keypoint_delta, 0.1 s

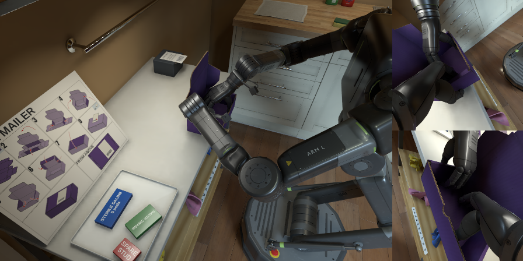R 99 703 818, -4 100 8, -95 -1 -33, 94, tips 17 -6 123, 21 102 125, 4 103 125, -13 103 122, -28 101 104. L 53 701 704, 0 100 0, -35 0 -94, 19, tips 15 -31 123, 20 -64 125, 4 -65 124, -12 -65 121, -27 -64 110. Base. Camera 1539, 1 70 71, 100 -2 0

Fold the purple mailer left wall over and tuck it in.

R501509501498499499507500502t502501500i500500500m500497500r500499500l500500500 L501501504499500497501500506t500501500i500496501m500496501r500496500l500496500 B500500500
